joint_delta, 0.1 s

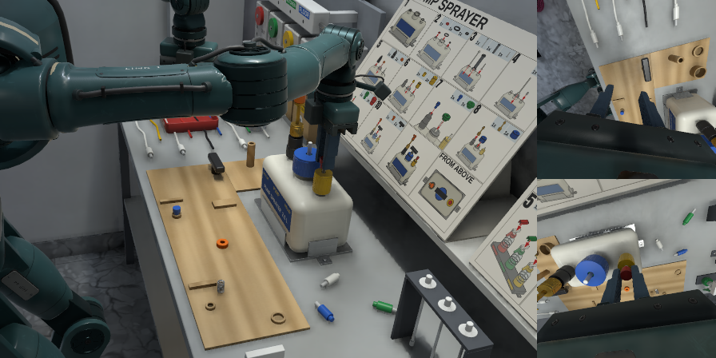R joints 95 16 -100 63 -82 85 -134, 574 -96 187, 0 -1 -100, 0 -100 1, 19. L joints 104 55 -107 117 94 -82 -58, 404 226 185, 0 1 -100, 88 -48 -1, 45. Torso joints 408. Base. Camera 119 -933 689, 33 80 -50, 94 -35 7

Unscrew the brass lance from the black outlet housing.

R501500500500500501500492 L501497502498503498500500
